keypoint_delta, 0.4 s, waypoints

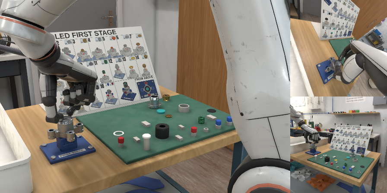R -202 316 747, -1 100 0, 39 0 92, 10, tips 25 44 155, 25 89 156, 9 62 95, -14 59 83, -31 58 75. Base. Camera 406, 0 32 95, 100 0 0

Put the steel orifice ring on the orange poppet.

R499494500500500496503500504t500498500i499502500m500500509r500499509l501499506 B500501500
